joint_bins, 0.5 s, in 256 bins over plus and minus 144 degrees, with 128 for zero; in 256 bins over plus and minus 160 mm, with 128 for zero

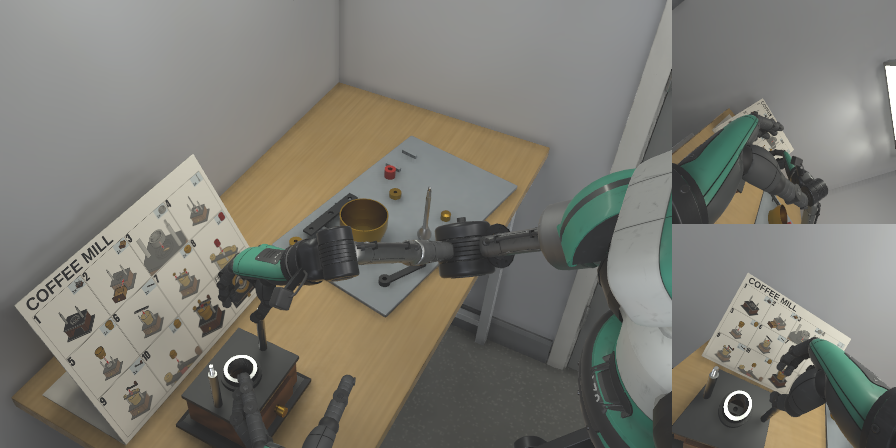R joints 49 29 -31 108 5 -97 61, 601 -208 220, 28 0 -96, 83 -51 24, 32, tips 15 22 125, 24 69 126, 6 69 125, -10 40 66, -21 39 59. L joints 27 23 -5 121 79 -51 71, 499 57 396, -4 -98 17, -99 7 12, 96, tips 15 12 123, 21 -106 124, 4 -106 125, -13 -107 122, -28 -104 102. Torso joints 249. Base. Camera 448 534 1096, 1 -73 -69, -100 -1 0

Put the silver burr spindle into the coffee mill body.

117 144 144 140 142 134 118 77 128 129 128 128 128 128 128 128 129 128 128 129 128 128 128 128 128 128 128 128 128 128 255 128 128 128 128 128 128 128 128 128 128 128 128 128 128 128 128 128 128 128
